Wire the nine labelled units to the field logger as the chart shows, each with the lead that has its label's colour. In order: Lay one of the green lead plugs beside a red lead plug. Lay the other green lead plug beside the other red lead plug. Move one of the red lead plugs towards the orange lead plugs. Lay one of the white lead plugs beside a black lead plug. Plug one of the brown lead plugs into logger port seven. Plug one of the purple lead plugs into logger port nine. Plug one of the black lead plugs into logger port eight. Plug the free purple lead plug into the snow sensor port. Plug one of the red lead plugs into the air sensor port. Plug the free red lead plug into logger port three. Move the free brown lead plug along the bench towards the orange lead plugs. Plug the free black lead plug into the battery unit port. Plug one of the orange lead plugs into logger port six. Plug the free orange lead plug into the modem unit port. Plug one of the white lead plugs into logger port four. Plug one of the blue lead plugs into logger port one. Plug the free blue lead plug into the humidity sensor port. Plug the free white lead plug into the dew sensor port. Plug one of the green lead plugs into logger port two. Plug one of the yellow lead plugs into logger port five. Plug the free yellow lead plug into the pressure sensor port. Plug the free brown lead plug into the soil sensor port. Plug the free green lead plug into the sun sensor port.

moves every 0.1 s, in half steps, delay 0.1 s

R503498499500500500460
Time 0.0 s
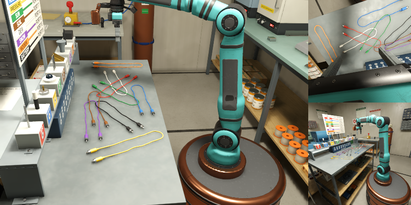C531 R460612602500600500509500400110

R494508494500508504460
R481528490500518509460
R457560479501538519460
R434592471504558527462
R417618464507574533500
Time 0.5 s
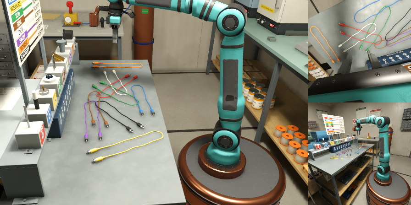C531 R456618601494600500496500400036

R407632461511582538500
R404640462516582538500
R406642463519580537500
R418638467520570531500
R434628471517556523500
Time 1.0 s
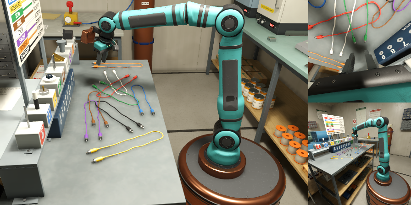C531 R438644594476596517446501416031

R457608479512538516500
R477580488509522509500
R492548494
R499522497
hold
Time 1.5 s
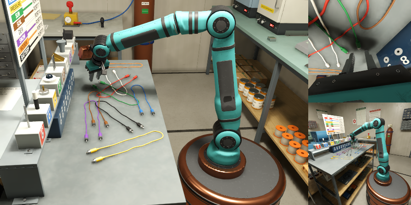C531 R429666590472590533424500435031

hold
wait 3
R503494499
hold
hold
R503496499
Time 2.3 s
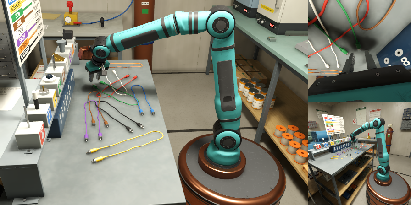C531 R428667590472590533424500434031

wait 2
R502512501
R501530503499502502500
R501548503
R501554503
R502546501
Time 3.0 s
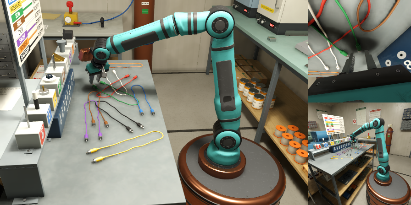C531 R428671590472590533424500435031

R502532501
R503516499
R503506499498500499469
hold
hold
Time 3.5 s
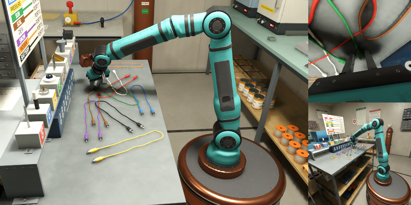C531 R428678590472590532424500435022

hold
R503494499
R507476499502502501500
R516450500502506501500
R541414499500516500500
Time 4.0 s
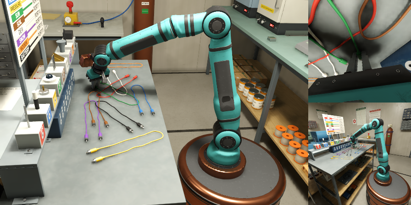C531 R428678590472591532424499435013

R571390499500526500500
R605382504500536500500
R629392510500542500500
R650418521501548498500
R658446535501550498500
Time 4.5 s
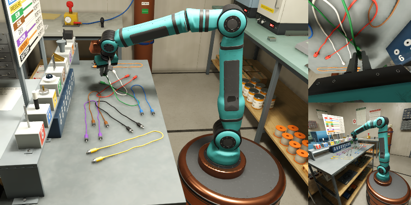C531 R444657591478590537413499451013

R661480555501552498500
R654510573501552498500
R639540593499552497500
R621562604499550497500
R601580611499548497500
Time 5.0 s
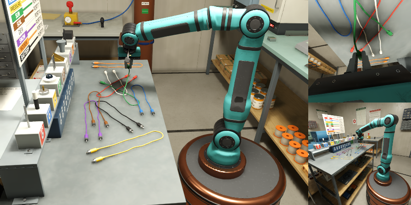C531 R476653604493590542401499486013

R584590609501544498500
R565592594501536498500
R547584573503526499500
R530568546503516499500
R516552525
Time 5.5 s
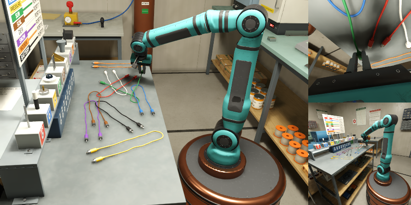C531 R492669623506591541401500514013

R508530511500504500500
hold
hold
hold
R501498498500500500511
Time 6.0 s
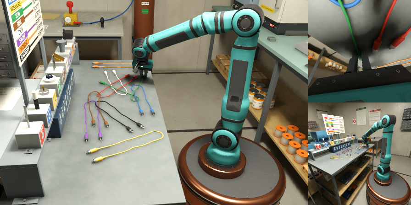C531 R495678628508591542402500520013

hold
hold
hold
R501494498500500500507
R495478493500496500500
